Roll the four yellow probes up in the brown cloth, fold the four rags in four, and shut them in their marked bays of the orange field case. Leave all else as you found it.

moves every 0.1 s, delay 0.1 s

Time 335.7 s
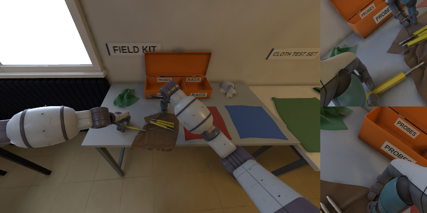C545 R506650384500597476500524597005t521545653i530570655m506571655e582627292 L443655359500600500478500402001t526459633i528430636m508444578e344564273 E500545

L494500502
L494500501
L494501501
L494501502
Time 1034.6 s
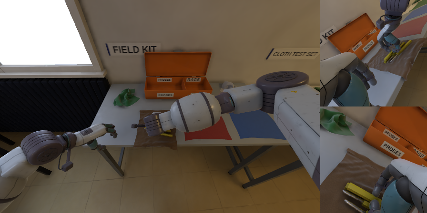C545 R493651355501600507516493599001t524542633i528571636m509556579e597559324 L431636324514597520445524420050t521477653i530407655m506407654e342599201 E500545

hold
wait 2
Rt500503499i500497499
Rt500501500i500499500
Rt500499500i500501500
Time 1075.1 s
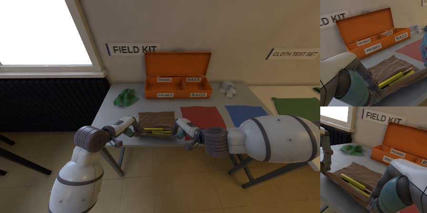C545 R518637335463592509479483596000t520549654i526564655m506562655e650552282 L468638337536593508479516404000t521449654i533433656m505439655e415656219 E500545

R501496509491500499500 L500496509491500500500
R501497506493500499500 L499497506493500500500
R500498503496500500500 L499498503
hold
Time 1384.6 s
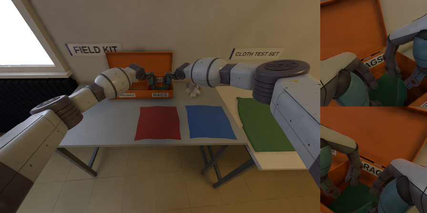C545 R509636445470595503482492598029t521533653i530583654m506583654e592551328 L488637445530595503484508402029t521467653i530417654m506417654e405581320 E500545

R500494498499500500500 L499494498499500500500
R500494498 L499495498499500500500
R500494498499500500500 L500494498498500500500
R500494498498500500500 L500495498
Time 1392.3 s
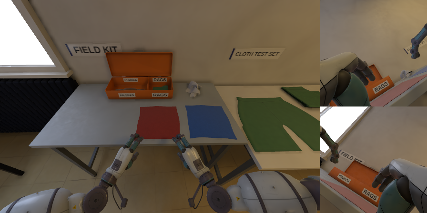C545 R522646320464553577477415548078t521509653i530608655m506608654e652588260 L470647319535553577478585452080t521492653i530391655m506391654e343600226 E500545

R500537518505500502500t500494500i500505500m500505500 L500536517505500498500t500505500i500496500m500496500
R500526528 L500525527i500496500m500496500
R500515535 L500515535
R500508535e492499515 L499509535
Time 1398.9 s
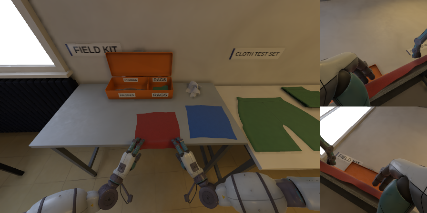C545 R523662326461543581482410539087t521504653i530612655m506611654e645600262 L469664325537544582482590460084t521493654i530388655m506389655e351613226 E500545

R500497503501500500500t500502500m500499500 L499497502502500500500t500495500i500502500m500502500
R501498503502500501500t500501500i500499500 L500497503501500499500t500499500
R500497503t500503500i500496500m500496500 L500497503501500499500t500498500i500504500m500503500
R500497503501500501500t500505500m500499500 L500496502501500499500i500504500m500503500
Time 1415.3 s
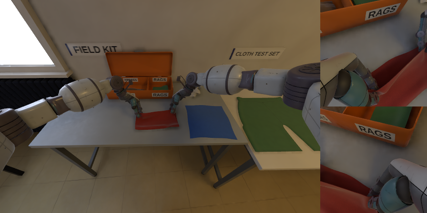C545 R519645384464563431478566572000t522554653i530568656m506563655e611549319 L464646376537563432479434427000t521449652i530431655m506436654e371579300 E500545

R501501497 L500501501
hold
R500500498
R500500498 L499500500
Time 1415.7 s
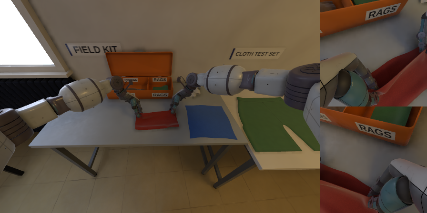C545 R520645384464563431478566572000t522554653i530568656m506563655e612549318 L464646376537563432479434427000t521449652i530431655m506436654e371579301 E500545

R500500498
hold
hold
hold
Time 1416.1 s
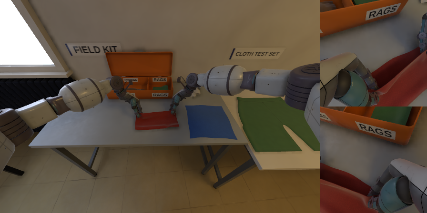C545 R520645383464563431478566572000t522554653i530568656m506563655e612549318 L463646376537563432479434427000t521449652i530431655m506436654e371579300 E500545

hold
Rt501518493i499483494m501494497 Lt501495498i500506498m500500499
Rt500505497i500493496m500501498 L500499500t501500500i500502499m500496500
Rt499494500i500502499m500507500 Lt500505501i500499500m500494501
Rt499491500i500502498m500507500 Lt500506501i500498500m500494501
Rt499491501m500506501 Lt501506501i500498500
Rt500495500m500502500 Lt500503500
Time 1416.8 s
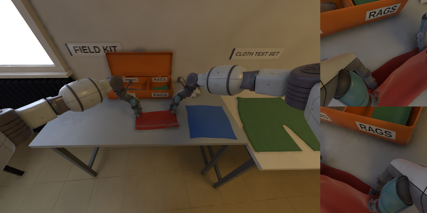C545 R520645383464563431478566572001t521549653i530570655m506569654e612549318 L463646376537563432479434427002t521453653i530430654m506430654e371579301 E500545

Rt500499500
R500499500t500499500i500501500m500501500 Lt500501500i500499500m500499500
Rt500498500i500503500m500503500 Lt500502500i500497500m500497500
hold
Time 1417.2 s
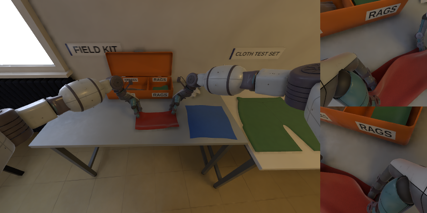C545 R520645383464563431478566572007t521544653i530571654m506572655e612549318 L463646376537563432479434427007t521456653i530429654m506428654e371579301 E500545

hold
Rt500499500i500501500m500501500 L500499500t500502500i500499500m500499500
R500499500t500497500i500503500m500503500 Lt500503500i500497500m500497500
Lt500503500
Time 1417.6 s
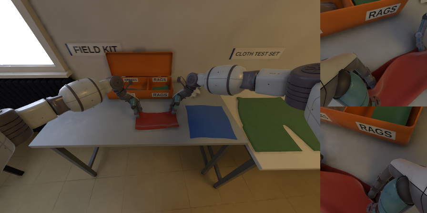C545 R520645383464563431478566572012t521542653i530574654m506574655e612549318 L463646376537563432479434427012t521458653i530426654m506426654e371579301 E500545

hold
Li500499500
Rt500497500i500503500m500503500 Lt500503500i500497500m500497500
R500499500 L500499500
hold
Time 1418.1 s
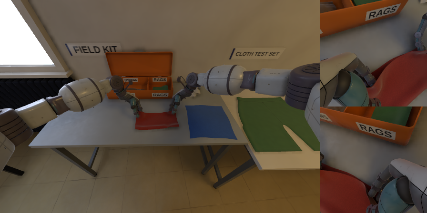C545 R520645383464563431478566572021t521537653i530579654m506579655e612549318 L463646376537563432479434427021t521463653i530421654m506421654e371578300 E500545

hold
hold
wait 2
R500500501 L500500502
R500499503t501499500 L500499504t501501500
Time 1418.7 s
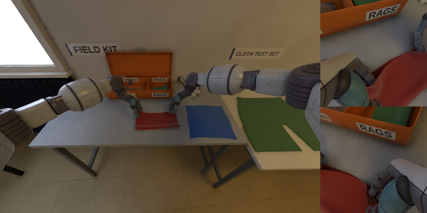C545 R520645383464563431478566572022t521537653i530579654m506580655e612549318 L463645376537563432479434427023t521463653i530420654m506420654e371578300 E500545

R500499506 L500498506
R501498509i500501500m500501500 L499498508i500499500m500499500
R501498511 L499497511
R502496512t500499500 L498496512t500501500
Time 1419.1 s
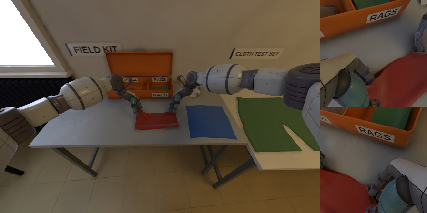C545 R520644386464563431478566572024t521536653i530580654m505580655e610549319 L463645380537563432479434427024t521464653i530420654m506419654e373578302 E500545

R502496512e491498505 L499495513
R502495512t500499500i500501500m500501500 L499495512t500501500i500499500m500499500
R501494513 L499494512
R502495512t500499500i500501500m500501500 L498496512t500501500i500499500
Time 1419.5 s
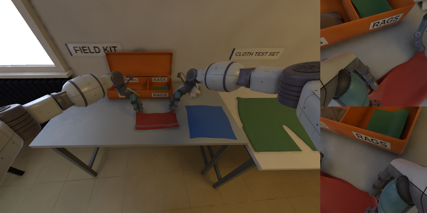C545 R520642391464563431478566572026t521535653i530581654m505581655e607550321 L462643385537563432479434427026t521465653i530419654m505419654e376578305 E500545

R502494512 L498495512
R502493512t500498500i500501500m500501500 L498494512t500501500i500499500m500499500
R501493512t500499500 L498493512t500501500
R501493512t500499500i500501500m500501500 L498493512t500501500i500499500m500499500
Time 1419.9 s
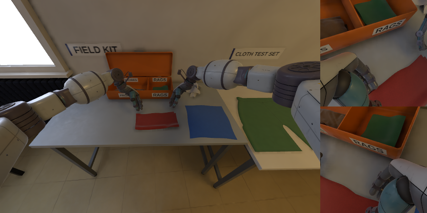C545 R521640396464563431478566572028t521533653i530582654m505582655e604550322 L462641390537563432479434428028t521466653i530418654m505418654e379577308 E500545

R502494510 L498493510e506493508
R502496508 L499495508
R501496506 L499496507
R500497504 L499498504
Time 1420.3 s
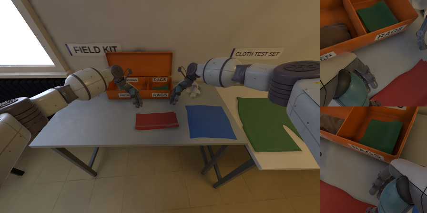C545 R522638400464563431478566572029t521533653i530583654m505583655e602550323 L461638393537563432479434428029t521467653i530417655m505417654e381575310 E500545

R500498502 L499498502
hold
hold
hold
R500500499501500499500t500499500i500501500 L501500499501502500500t500501500m500499500
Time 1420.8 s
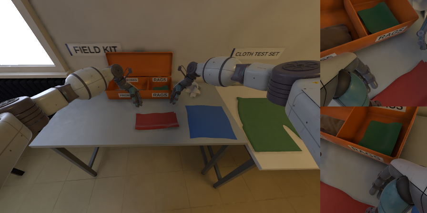C545 R522637400464563431478566572029t521533653i530583654m505583655e602550324 L461638394537563432479434427029t521467653i530417655m505417654e382574310 E500545

R499500497501500498500m500501500 L502500497502505500500i500499500
R498499494503500497500 L503499493503509500500
R498499492504499497500t500499500i499501500m500502500e507487498 L503499491505511500500t500501500i500499500m500499500
R498498489506499496500 L504499489507514500500i500499500
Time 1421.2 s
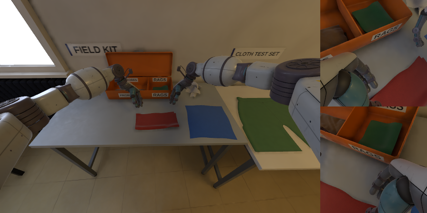C545 R521637399466566433480565574031t521532653i530583654m505584655e603548323 L461638392531565431473437427030t521467653i530416655m505416654e382574310 E500545

R497498487506499495500t500498500i500502500 L504499487508516500500t500502500i500499500m500499500
R497498486507499494500 L505498486508518500500i500499500
R496498486506499494500m500501500 L504498485508518500500i500499500m500499500
R496498487506499494500i500501500 L505499486508518499500i500499500e494497497
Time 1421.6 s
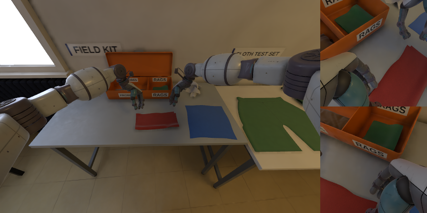C545 R521637394472574439483559579034t521531653i530585654m505585655e607541322 L462637387515573434456445429033t521469653i530415655m505415654e380574309 E500545

R497498487507499494500t501498500i500501500m500502500 L505499486508517499500t501501500i500499500m500498500
R497499487507499494500e503478497 L505499485508517500500i500499500
R497498486506499494500i500501500e500477498 L504498485508518500500t500502500i500499500
R496497486506499494500t500499500i500501500 L504498485508518500500i500499500
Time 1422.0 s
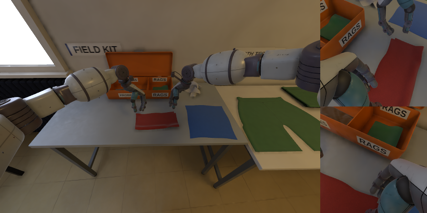C545 R520636389479582446487552584037t522529653i530586654m505587655e609533320 L464637381500581441439453436036t522470653i530414655m505413655e378573308 E500545

R496499486507499494500t500499500i500502500m500501500 L504500485508518499500t500502500i500498500m500499500
R496499486507499495500 L505500484508517499500i500499500
R496499487506499495500t500498500m500502500e501489498 L504499485508517499500i500499500m500499500
R497499486506499494500i500501500e502493498 L504498485508517500500
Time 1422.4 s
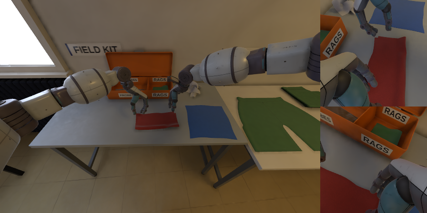C545 R519636384486588454490545589039t521528653i530588654m505588655e609525319 L465637375487587453424461448039t521472653i530412655m505413655e375573306 E500545

R496499486506499494500i500501500e502495498 L503499484508518500500t500501500i500499500m501499500
R496499486506499494500e502495498 L504499484508518500500
R496499486506499494500t500498500i500501500m501501499e500495499 L504499484508517500500t500502500i500499500m500498500
R496503486506499494500i500501500e500500500 L504500484508517500500i500499500
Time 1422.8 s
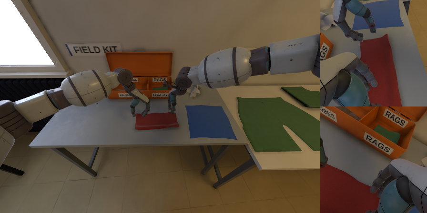C545 R518636379494592462493537592042t521527653i530589654m505589655e610523318 L466637370477592469413466464040t521472653i530412655m506412655e372573304 E500545

R496505487506499494500m500501500e499502501 L503499484508518499500i500498500
R497511490505499496500 L503500484507518499500
R498514493503499497500 L503501484507517500500t500501500m500499500
R500516497 L503507486507516500500
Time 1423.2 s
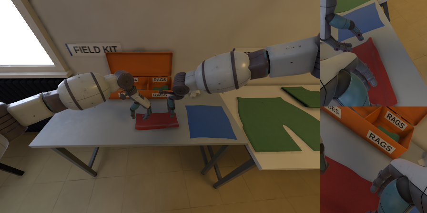C545 R517639374501595470494530595044t521525653i530590654m506590654e610523319 L467637364472595486406470483043t521474653i530410655m506410655e369573302 E500545

R500517499 L502516487506514500500
R500515500 L501523492504508500500e498506495
R500512500 L500523497502503500500
R500509500 L500519500
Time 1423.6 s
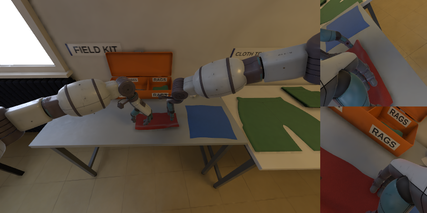C545 R517645374502595470494530595044t521525653i530590654m506590654e608527320 L468644361470595499405470496044t521474653i530410655m506409655e368575299 E500545

R501507500e503511500 L500515499
R500502500501500500500
L500502500
hold
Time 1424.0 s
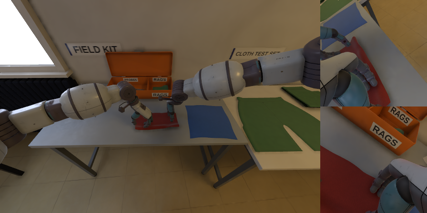C545 R517647374502596471494530595044t521525653i530590654m506590654e609530320 L468648360470595499405470496044t521474653i530410655m506409655e368577298 E500545

hold
R500501500
hold
R500501500
R500502500 L501501500
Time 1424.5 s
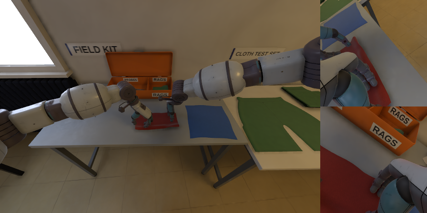C545 R517647374502596471494529595044t521525653i530590654m506590654e609530320 L468648360470595499405470496044t521474653i530410655m506409655e368577298 E500545

R500502500 L500502500
R500502500 L500503500
R500502500
R500503500 L500502500
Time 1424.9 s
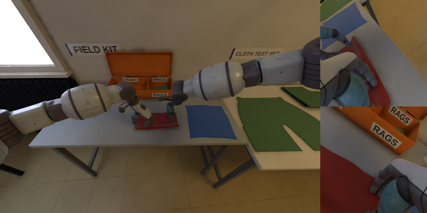C545 R517648374502596471494529595044t521525653i530590654m506590654e609530320 L468649360470595499405470496044t521474653i530410655m506409655e368577298 E500545

R500503500 L500502500
R500503500 L500502500
Li499499500
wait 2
Ri500502500m500501500 Li500498501
Ri500502500
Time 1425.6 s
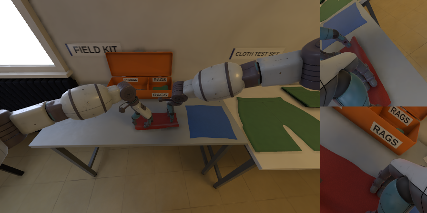C545 R517648374502596471494529596044t521525653i530590654m506590654e609531320 L468649360471596499405470496044t521474653i529411655m506409655e368578299 E500545

Ri500502501
Li500497500
R500502500 L500503500
R500502501499498500500i500503501m501501501 L500503498500498500500
R500503503499496500500 L502502496500496500500i500496500
R500503504499494500500 L503502494500493500500i501496501
R500502506499491500500m500501500 L504503493499491500500
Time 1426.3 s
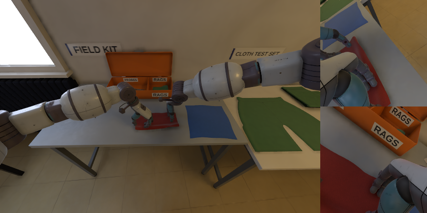C545 R517648375503596471491529595043t521525653i530589655m506590655e609531320 L468649360471596498405471493044t521474653i529410654m506409655e368578298 E500545

R499502508499489500500i500505500 L505503491499490500500
R499502509499489500500m499502500 L506504489500489501500
R499502508500489500500i500505500 L507503489500488501500i500496501
R499502508500488500500i500505501 L507503488500488500500
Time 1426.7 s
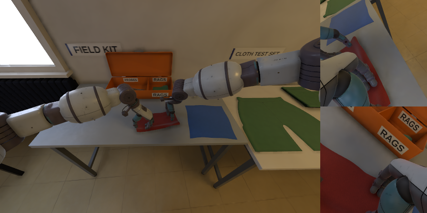C545 R516648377507595471478530593044t521525653i530589654m506590654e608532321 L470649356472596494406471480044t521474653i530411655m506409655e367579297 E500545

R498502507500488500500i500505501 L508503488500488500500i501495501
R497502507500488500500 L508503488500488501500i501495500
R497502507500488500500i500505501 L508503488499488501500
R496502507499488500500m500501501 L508503489499488501500
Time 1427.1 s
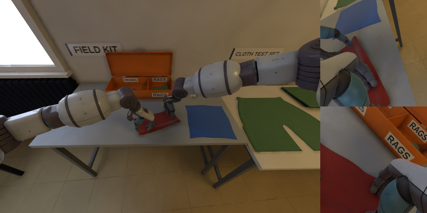C545 R516648380511596473463529588045t521525653i530590654m506591654e608532321 L474649351473596490411471465044t521474653i530410655m506409655e366580295 E500545

R496502506499488500500 L509503489500489500500
R496503505500488500500 L510503489500489500500i500496501
R495503504500489500500 L510502488500488501500
R495502504500489500500 L510502489499488501500
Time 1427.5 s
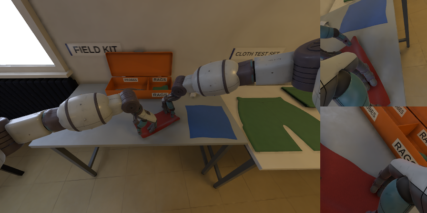C545 R514648382516596475449529581045t521525653i529591655m506591655e606534322 L478649347476596485418471451045t521474653i530409654m506409655e366582294 E500545

R494502504499488500500 L510503490499488501500
R494503503499488500500i501504501 L511503491500488500500
R494503503500488500500i501504500 L511503490500488500500
R494502502500488500500 L511503490500489501500i501497500
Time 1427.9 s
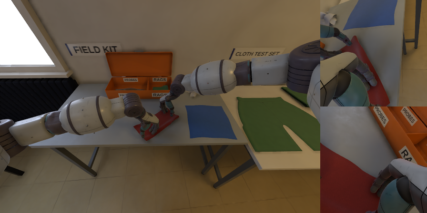C545 R512648384519596478436530571045t521525653i530591655m506591655e605536323 L482649343478596481428471437045t521474653i530409655m506409655e368585294 E500545

R493502501500488500500m500500499 L511502490499489501500
R493503501499488500500 L512502490499488501500
R493503500499488499500m501500500 L512503491500488501500i500498501
R493502500500488499500i500503501 L513503492500488500500i500499501
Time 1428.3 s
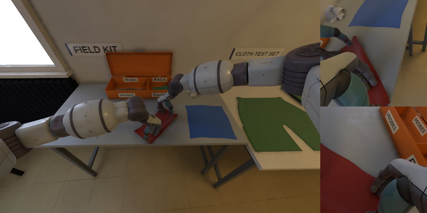C545 R510648384522596481425529560045t521525653i530591654m506591654e603538323 L486649339482596477439471426045t521474653i530408654m506409655e371588295 E500545

R492502499500488500500i500503501 L512502492499488500500
R492503499500488500500i500502501m499500500 L512502492499488501500
R491503498500488500500 L513503492500489501500
R492503498499488500500 L512503492500489501500
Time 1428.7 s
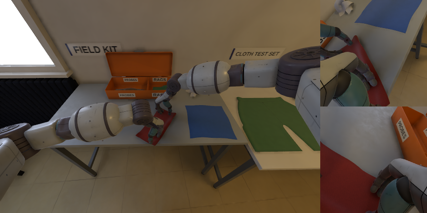C545 R507648384525596486416529546045t521525653i530590655m506591655e602541324 L492649336486596474452471417045t521474653i530409655m506409655e375592296 E500545

R492502497499488499500 L512503493499488500500
R492502496500489499500 L512502493499488500500
R491503496500488500500 L512502494499488501500
R491503495500488500500 L513503494500488501500i501498500
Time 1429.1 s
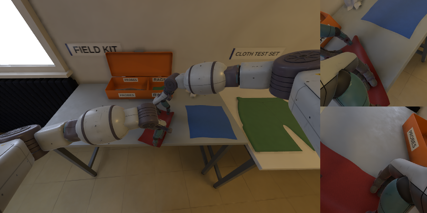C545 R504648383527596490410529532044t521525653i530590655m505591654e600544325 L497649333491596472467471410044t521474653i530409655m506409655e380597298 E500545

R491502495499488500500i501504500 L513503495500488501500
R491502494499488499500 L513502495500489501500
R491503494500488499500 L512502495499489501500i500498500
R491502494500489500500 L511502496499489500500
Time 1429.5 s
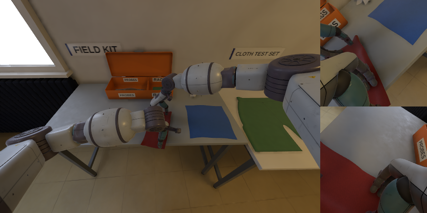C545 R500648381528596494406529516045t521525653i530590654m505591654e597547326 L502649331495596472482471406044t521474653i530409655m506409655e386601299 E500545

R493502494500490500500m501500500 L510503497500490500500
R495502495500492499500 L508502497500492500500
R496502497500494499500 L506502497499494501500
R497502498i500504500
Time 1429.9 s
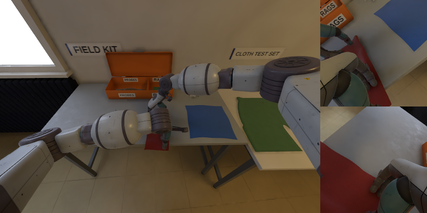C545 R497648379529596499404529503045t521525653i530591654m506590654e596548326 L506649329499596471495471404044t521474653i530409654m506409655e391605300 E500545

R499503499499499500500i499504501
L501503500500500500500
R500502500m499500500
hold
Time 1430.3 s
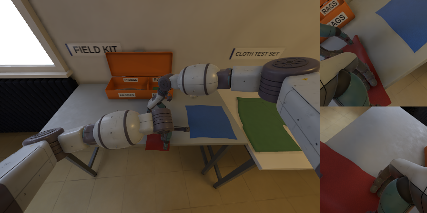C545 R497648379529596499404529501045t521525653i530591655m506590654e595549327 L507649329499596471498471404044t521474653i530409654m506409655e393605301 E500545

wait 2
R500502500m500501500 L500502500i500498501
R501498500t500499500 L500498500
R502492499500502500500t500498500i501506500m500502500 L499494500501501500500
R504483498501504502500i501506500m500502500 L497488500503503500500
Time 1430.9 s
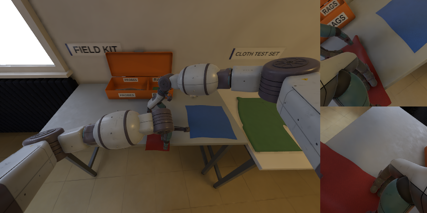C545 R497648379529596499404529500046t521525653i529592655m505591654e595549326 L507649329499596471498471404045t521474653i530409655m506409655e393605301 E500545

R507476496501506504500t500498500i500501499e519484492 L494484499505505499500i500501500
R514476489502510506500t500497500i500499500m500502500 L491485497508506499500
R519480483502514508500m500502500 L488491497510506498500i500502499m500501500
R523486478502516509500t500497500m500503500 L487498497512507498500
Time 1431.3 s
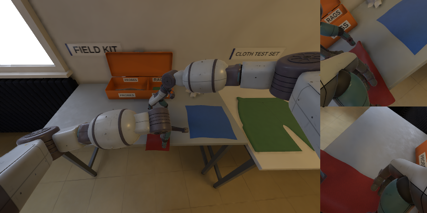C545 R499640377524597499403524510051t521523653i530596655m505593654e603543323 L505644329499598478492478403045t521474653i530409655m506409655e389603300 E500545

R524486479502516509500i500501500 L487499498513507497500t500499501i500501500
R523487478502516509500t500498500i500502500m501502500 L487500498513507497500t500498500i500502500m500501500
R523489477502516509500e542493469 L486501497512507497500t500499500i500501500e473494482
R521489477503516510500t501498500i500502500m500502500e541495468 L487500497512506497500e473493481
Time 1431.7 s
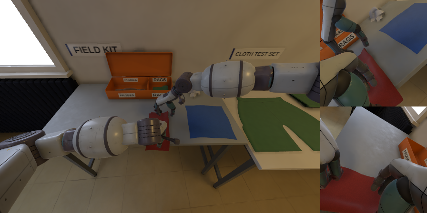C545 R508635368512599498406512532056t521520653i530596655m506596654e622540312 L499643329501600496482496402043t521474653i530411655m506410655e379601294 E500545

R519490476504515510500 L487500497513506497500e473494479
R514496472505513510500t500497500i500502500m500502500 L487501497513507497500
R508501468507512510500t500498500i500501500 L486502497512507497500t500499500
R504504467509511511500t500498500i500502500m500502500 L487501497513506496500
